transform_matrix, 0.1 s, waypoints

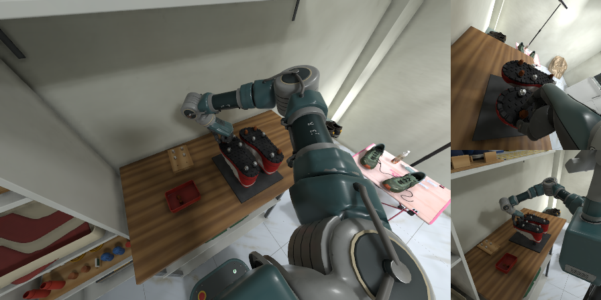R 537 -276 191, 0 -1 -100, -43 -90 1, 14, tips 15 26 124, 15 67 125, 7 42 72, -10 41 64, -21 39 59. Base. Head -30 49. Camera 122 -43 679, 57 -33 -76, -50 -87 0
matrix: 0.902 -0.431 -0.001 0.537 -0.431 -0.902 -0.009 -0.276 0.003 0.008 -1.000 0.191; gripper: 0.014; thumb: 0.015 0.026 0.124; index: 0.015 0.067 0.125; middle: 0.007 0.042 0.072; ring: -0.010 0.041 0.064; little: -0.021 0.039 0.059
base: 0.000 0.000 0.000
head: -0.525 0.855

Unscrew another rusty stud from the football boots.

matrix: 0.588 -0.809 -0.005 0.537 -0.809 -0.588 -0.006 -0.276 0.002 0.007 -1.000 0.192; gripper: 0.013; thumb: 0.016 0.026 0.124; index: 0.015 0.068 0.125; middle: 0.006 0.043 0.074
base: 0.000 0.000 -0.001
